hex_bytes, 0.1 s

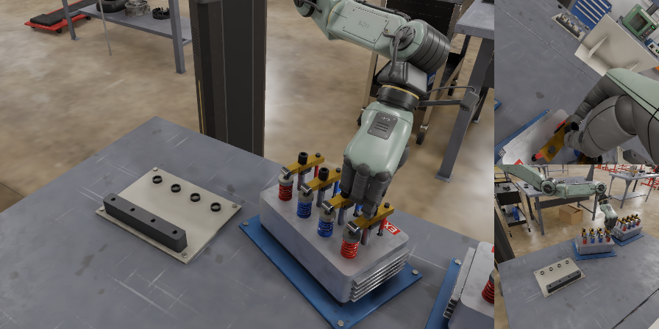R 205 505 546, -3 100 -2, -59 -3 -81, 4, tips 19 39 149, 21 71 150, 8 54 83, -13 51 74. Base. Camera 703, 0 61 79, 100 1 0

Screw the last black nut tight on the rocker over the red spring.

800800800800800800EA87F17EF801800800800800800800800800800800800800
